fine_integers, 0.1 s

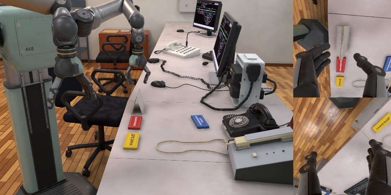R 533 -77 299, 0 0 -100, 0 100 0, 126, tips 0 -75 145, 23 74 147, 0 74 147, -23 74 147. L 238 459 170, -1 0 -100, 71 70 -1, 59, tips 0 39 145, 23 -38 146, 0 -38 147, -23 -38 146. Camera 1369 -477 666, -69 61 -38, 66 75 0
53316,-7696,29938,12,-31394,47,12610,0,-7531,14509,2303,7364,14674,0,7364,14674,-2303,7364,14674,23837,45904,17021,-12064,-28883,43,5942,0,3913,14487,2303,-3782,14632,0,-3799,14652,-2303,-3761,14643

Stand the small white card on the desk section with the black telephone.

53320,-7681,29929,12,-31403,31,12610,0,-7528,14510,2303,7360,14675,0,7360,14675,-2303,7360,14675,24011,45929,16924,-12067,-28886,43,5979,0,4036,14455,2303,-3811,14632,0,-3847,14629,-2303,-3789,14642
